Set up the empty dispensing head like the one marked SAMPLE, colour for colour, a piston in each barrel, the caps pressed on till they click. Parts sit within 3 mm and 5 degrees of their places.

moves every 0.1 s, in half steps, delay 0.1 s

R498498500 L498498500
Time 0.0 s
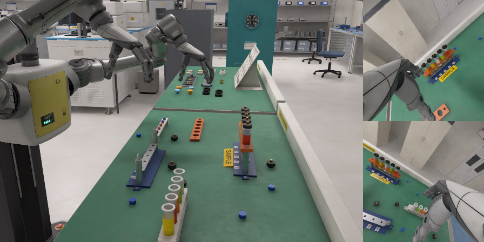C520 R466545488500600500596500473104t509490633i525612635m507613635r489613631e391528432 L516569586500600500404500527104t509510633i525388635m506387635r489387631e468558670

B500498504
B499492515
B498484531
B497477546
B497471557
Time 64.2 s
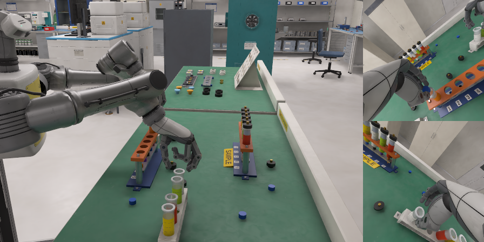C520 R502605466500600500599500487042t514521634i526579636m506580635r489544571e420550402 L476591553500600500401500513013t516466634i525436635m506438634r489454560e440578636

Lt501481493
Lt501481494
R498498502 Lt501481494
Lt501481494
R498506502 L496502502t502481494
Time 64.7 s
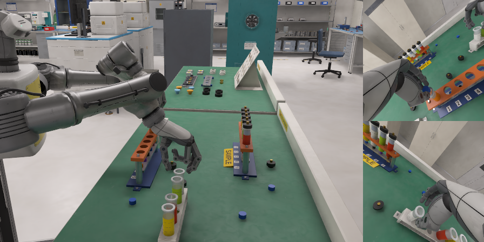C520 R501605466500600500599500487042t514521634i526579636m506580635r489544571e419550402 L476591553500600500401500514013t516466634i525436635m506438634r489454560e440579636

R498520502 L496508504t502481494
R498530502t501504500i500496500m500497500 L496512504t502481493
R498526502t501505500i500494500m500496500 L496514504498500500500t502481493
R496516502t501505500i500494500m500496500 L496512502t501489497i499506498m500505498
Rt501504500i500494500m500496500 L498506502t500499500i500501500m500501500
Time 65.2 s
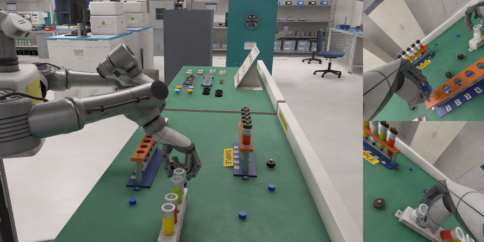C520 R502611466500600500599500487034t514525634i526575636m506577635r489544571e420552402 L475594553500600500401500514013t516466633i525436635m506438634r489454560e440581637

Rt501504500i500494500m500496500 L498502500t500501500i500499500m500499500
Rt501504500i500494500m500496500
Rt501504500i500494500m501496500 Lt500500499i500499500m500499500
Rt501504500i500494500m501496500 Li500499500m500498500
Rt500499500i500499499m500496500 Lt499504500i500495500m500494500
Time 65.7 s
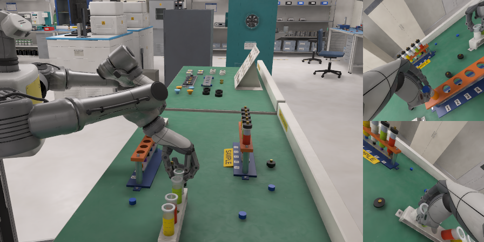C520 R502611466500600500599500487022t515530634i526567636m507570635r489544571e420552402 L475595553500600500401500514017t516468633i526435635m506437634r489454560e439582637

Rm500495500 Lt499508501i500490500m500488501r500502505
R498498500t501509498i499494498m500498499 Lt499506501i500489500m501487501r500503507
Rt502518496i498490498m500495498r500500497 Lt500502500i500495500m501489501r500503507
Rt502518495i498490498m499495497 Lt500499500m501495501r500501506
Rt502517495r500500497 Li500502500m500502500
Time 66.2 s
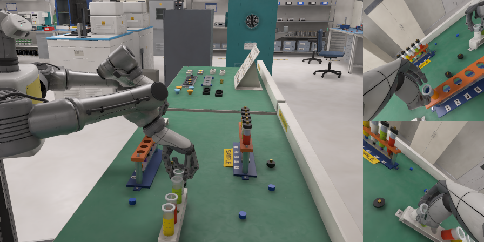C520 R502611466500600500599500487019t515531634i526565636m507568635r489544569e420552402 L475595553500600500401500514036t515474634i526424635m507421635r489457568e439582637

Rt501516496r500500497 Lm500504500e499480508
Rt501515496i498489497r500500497 Le494440525
Rt501515496m500494498r500500497 Lr500500501e490406537
Rt501515496r500501497 Lm500501500e483392534
Rt501516496i498490496r500501497 Le480392524
